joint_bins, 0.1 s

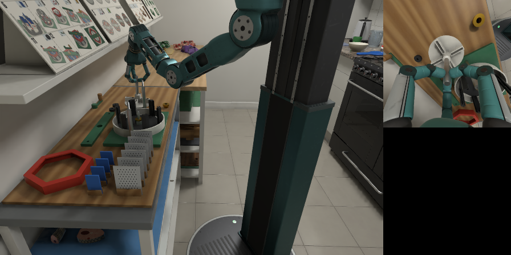R joints 66 51 75 -12 -84 -163, 304 -557 161, 3 -6 -100, -8 100 -6, 9, tips 0 -13 136, 11 6 136, -11 6 136. Torso joints 637. Base. Camera 525 600 527, -35 -81 -47, -92 40 0

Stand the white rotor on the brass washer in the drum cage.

128 128 128 128 128 128 0 128 128 128 128 128 128 128 128 128 135 128 128 128
